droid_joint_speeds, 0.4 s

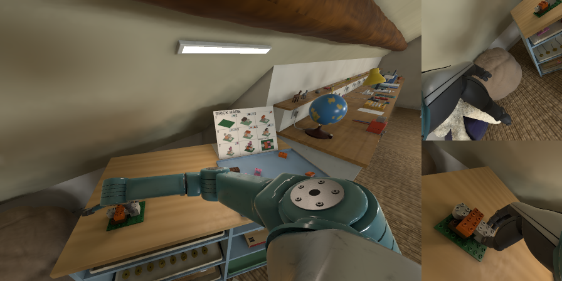R joints 66 26 -61 85 19 -93 84, 625 -206 47, 0 0 -100, 79 -61 0, 25, tips 16 27 124, 24 67 125, 6 67 125. L joints -2 64 34 123 75 -80 2, 430 419 193, 0 0 -100, -96 29 0, 96, tips 15 12 123, 21 -106 124, 4 -106 125. Torso joints 210. Base. Head -55 30. Camera 161 -74 567, 49 -71 -51, -82 -57 0

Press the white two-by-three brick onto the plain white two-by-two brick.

[0.01, 0.00, 0.01, 0.02, 0.01, -0.02, -0.01, 0.71, -0.008, -0.085, 0.031, 0.005, 0.045, 0.013, 0.002, 0.042, 0.015, 0.00, -0.01, 0.01, 0.00, 0.00, 0.00, 0.00, 0.00, 0.000, 0.000, 0.000, 0.000, 0.000, 0.000, 0.000, 0.000, 0.000, 0.001, 0.000, 0.000, 0.000, 0.00, 0.00]
